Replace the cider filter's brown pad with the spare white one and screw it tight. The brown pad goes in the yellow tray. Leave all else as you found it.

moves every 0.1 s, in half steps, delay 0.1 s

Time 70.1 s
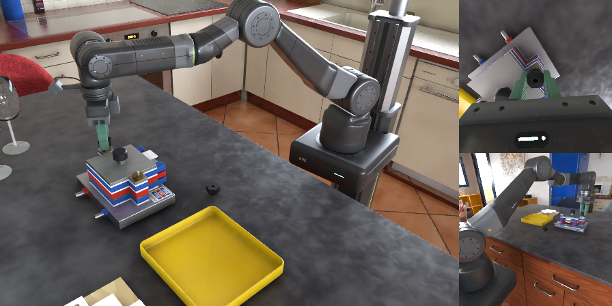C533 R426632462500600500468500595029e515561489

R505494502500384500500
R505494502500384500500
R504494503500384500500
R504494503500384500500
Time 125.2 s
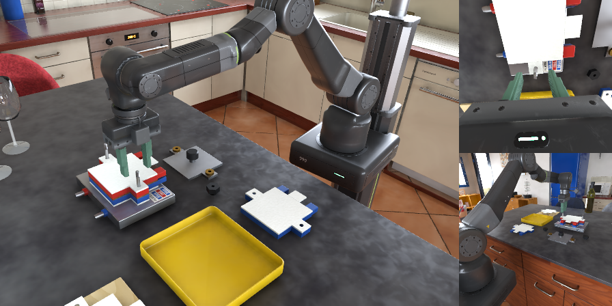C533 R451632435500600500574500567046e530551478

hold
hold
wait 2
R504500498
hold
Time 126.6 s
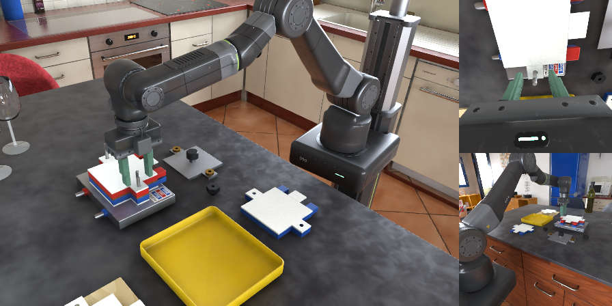C533 R451639435500600500574500567046e530552477

R503528501
R503512501
hold
hold
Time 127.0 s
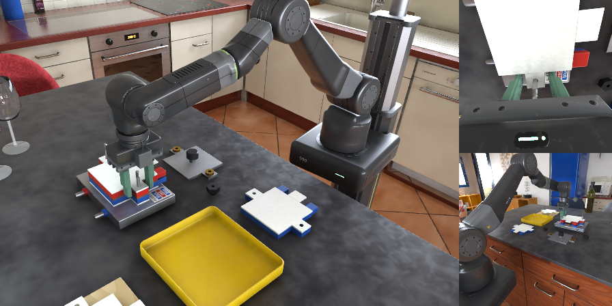C533 R451646435500600500574500567046e528554476

R503496501500500500460
R503498501500500500460
R501498502500500500460
hold
hold
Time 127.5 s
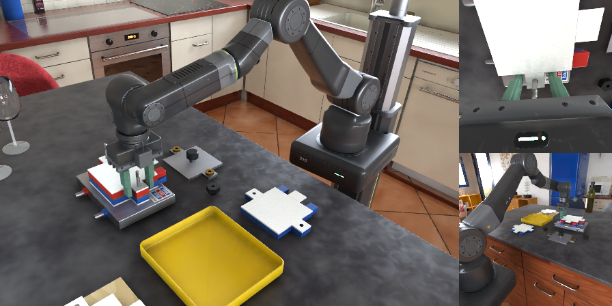C533 R451645435500600500574500567040e528554476

R504498503500500500468
hold
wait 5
R503480501
R503462501
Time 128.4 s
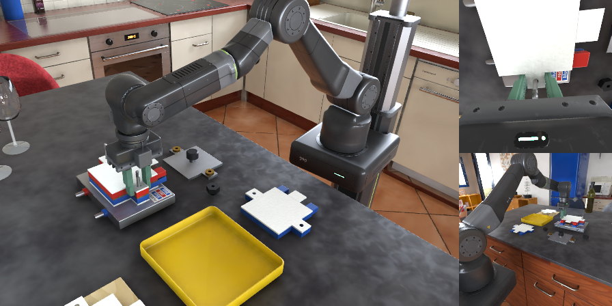C533 R451645435500600500574500567032e528554476

R504450503
R504448503501500502500
R504450503
R505448502
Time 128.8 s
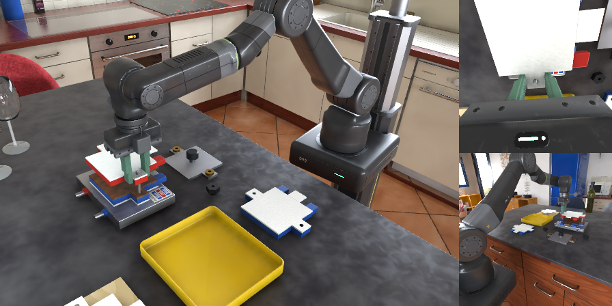C533 R451635435500600499574500567032e530551477

R510444501
R522444499
R551462493
R577484487
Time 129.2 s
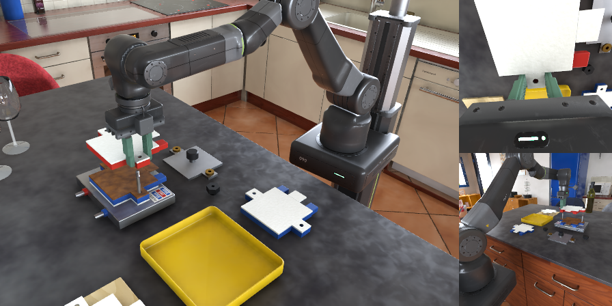C533 R454624434500600499574501567032e533547479

R591496487
R593496487
R593498487
R593498486
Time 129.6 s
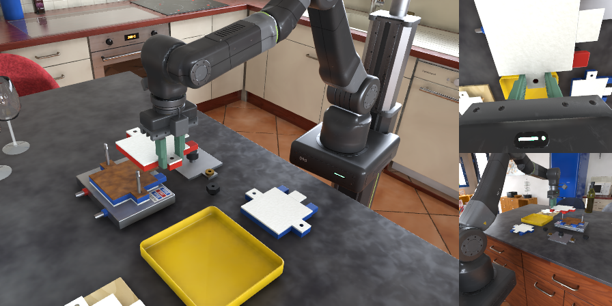C533 R474624431500600500574501567032e545537481

R591498487
R592496488
R592496488
R592498488
